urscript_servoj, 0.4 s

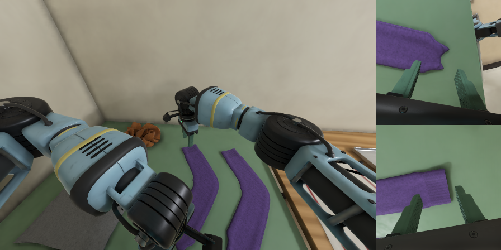R joints 115 -2 -90 46 -90 90 -65, 615 2 910, -2 0 -100, 92 40 -2, 52. L joints 123 16 -99 135 -92 81 -6, 273 35 909, 1 -1 -100, -82 58 -1, 54. Torso joints 405. Base. Head 0 38. Camera 201 0 1322, 79 0 -62, 0 -100 0
servoj([2.0064, -0.0400, -1.5686, 0.8083, -1.5785, 1.5668, -1.1341]) # right
rq_move(134) # right
servoj([2.1457, 0.2871, -1.7254, 2.3635, -1.5985, 1.4076, -0.1128]) # left
rq_move(130) # left
set_torso([0.405])
set_base([0.000, 0.000, 0.0000])
set_head([0.0017, 0.6647])

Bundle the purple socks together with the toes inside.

servoj([1.9670, -0.0558, -1.5849, 0.7788, -1.5964, 1.5305, -1.1439]) # right
servoj([2.1111, 0.2800, -1.7931, 2.3581, -1.6821, 1.3695, -0.0966]) # left
rq_move(137) # left
set_base([0.000, 0.000, 0.0001])
